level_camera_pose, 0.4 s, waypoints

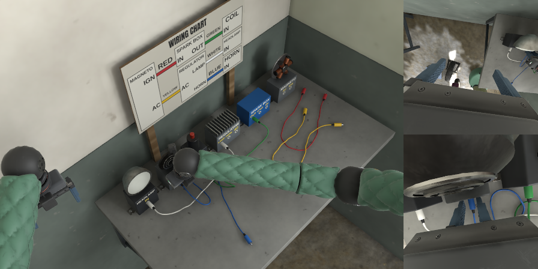R -152 1238 758, -23 94 25, 74 0 68, 26. L -432 936 496, 0 100 0, 80 0 60, 110. Base. Camera 1288, -4 79 61, 100 6 0
R462809439477594525574500568026 L392734374500600500580500560110 B500500500

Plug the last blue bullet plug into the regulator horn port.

R468802434473594521562500578026
